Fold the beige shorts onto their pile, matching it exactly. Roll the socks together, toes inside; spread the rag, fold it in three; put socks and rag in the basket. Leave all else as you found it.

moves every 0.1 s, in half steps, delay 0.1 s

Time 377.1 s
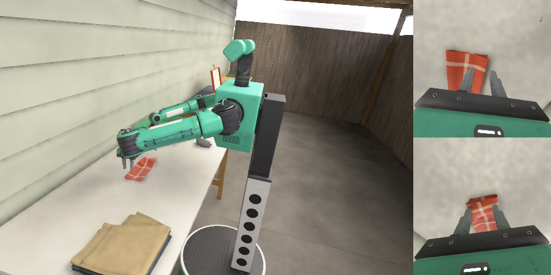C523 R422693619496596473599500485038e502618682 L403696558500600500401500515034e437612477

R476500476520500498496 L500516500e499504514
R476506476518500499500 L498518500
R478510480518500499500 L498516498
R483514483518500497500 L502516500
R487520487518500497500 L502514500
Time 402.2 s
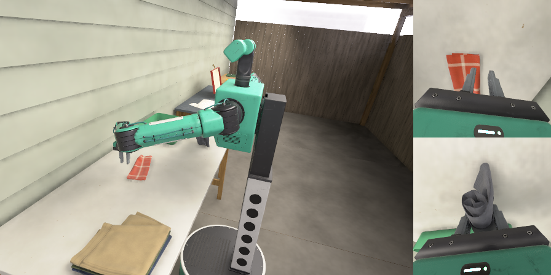C523 R509691695467594509479502402042e594574706 L400683555500600500401500515027e435604473

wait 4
R500496498
R498490500
R496480502
R492474503
R490470505e514498497
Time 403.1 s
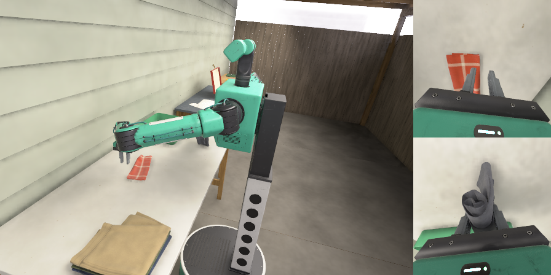C523 R508688696467594509479502402042e595573705 L400683555500600500401500515027e435604473

R489466507
R487462507
R487460507
R481458510500498500500
R477458512
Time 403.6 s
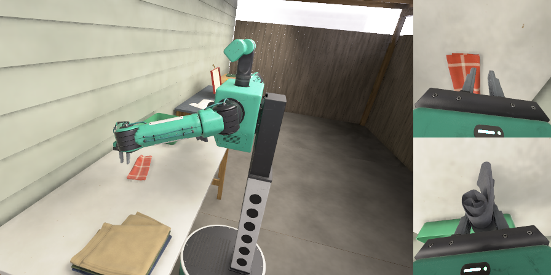C523 R504678699467594509479502402042e598572704 L400683555500600500401500515027e435604473

R473458514500500500497
R467460519500500500496
R463464519
R456468522500500500503
R450472524
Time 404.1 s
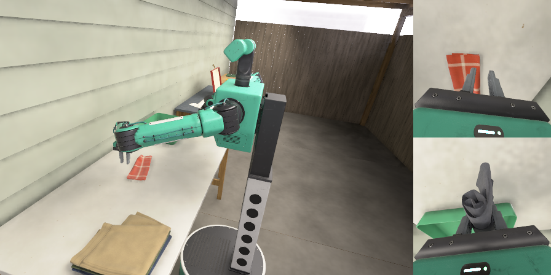C523 R495669704467594508480502402041e596573705 L400683555500600500401500515027e435604473

R444476527500500500497
R442478527
R438482529
R434486531
R434488529
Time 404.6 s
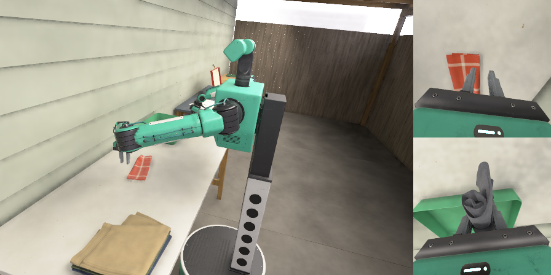C523 R478664712467594508480501402038e585580709 L400683555500600500401500515027e435604473

R432488530
R432490530
R432494530
R434496527
R434496527
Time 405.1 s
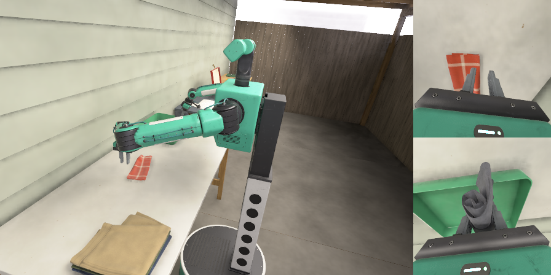C523 R460663720467594508480501402038e569587711 L400683555500600500401500515027e435604473

R434498525e430518502
R434500525e428518498 Le498498504
R434500525
R436506523
R436508523
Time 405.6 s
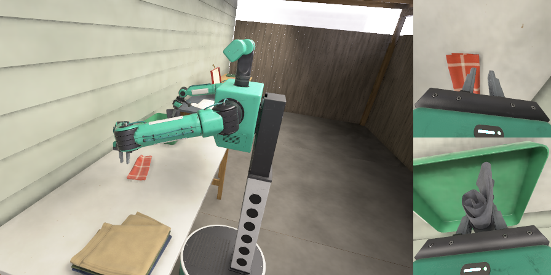C523 R442664727467594508480501402038e552592710 L400683555500600500401500515027e435603473

R438510523
R438512523
R440516521
R445520519
R451522518
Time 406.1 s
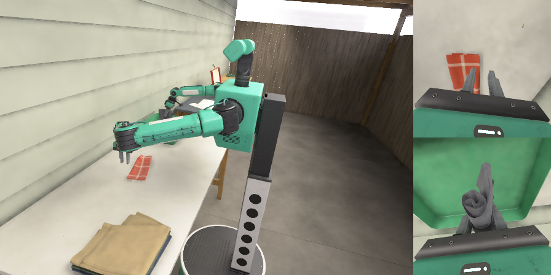C523 R426669734467594508480501402038e534598706 L400683555500600500401500515027e435603473

R457526516
R461528511
R467530509
R472530506
R478532506
